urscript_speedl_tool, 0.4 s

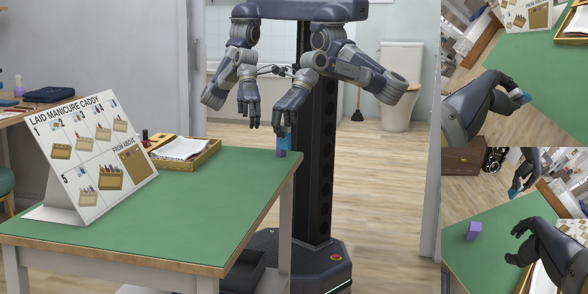R 109 435 1868, -1 100 -3, 5 -3 -100, 45, tips 15 17 124, 24 77 126, 6 77 125, -10 40 66, -22 39 59. L 190 420 1663, 0 100 0, 74 0 67, 11, tips 15 -33 124, 24 -59 125, 7 -59 125, -10 -43 56, -22 -42 51. Base. Camera 556, 0 27 96, 100 1 0

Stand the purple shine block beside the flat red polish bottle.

speedl(in_tool([0.135, 0.009, 0.003, 0.00, 0.02, -0.69]), a=5) # right
rq_move(134) # right
set_thumb([0.000, 0.000, 0.000]) # right
set_index([0.000, 0.000, 0.000]) # right
set_middle([0.000, 0.000, 0.000]) # right
set_ring([0.000, 0.000, 0.000]) # right
set_little([0.000, 0.000, 0.000]) # right
speedl(in_tool([0.000, 0.000, 0.000, 0.00, 0.00, 0.00]), a=5) # left
rq_move(255) # left
set_thumb([0.000, 0.000, 0.000]) # left
set_index([0.000, 0.000, 0.000]) # left
set_middle([0.000, 0.000, 0.000]) # left
set_ring([0.000, 0.000, 0.000]) # left
set_little([0.000, 0.000, 0.000]) # left
set_base([0.000, 0.000, 0.000])
